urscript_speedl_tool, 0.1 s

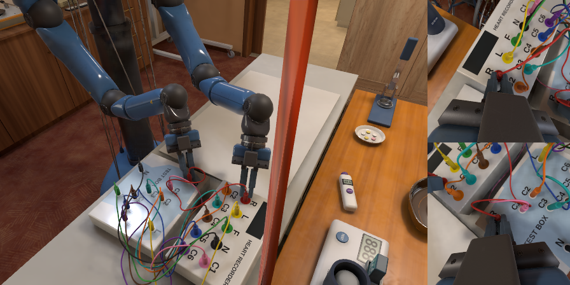R -81 612 560, 16 82 -55, -96 0 -27, 11. L 79 602 485, -13 82 -56, -97 0 23, 12. Base. Camera 677, -1 66 75, 100 1 0

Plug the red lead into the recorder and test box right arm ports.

speedl(in_tool([0.004, -0.001, 0.002, 0.00, 0.00, 0.00]), a=5) # right
rq_move(183) # right
speedl(in_tool([0.000, 0.000, 0.000, 0.00, 0.00, 0.00]), a=5) # left
rq_move(254) # left
set_base([0.000, 0.000, 0.00])
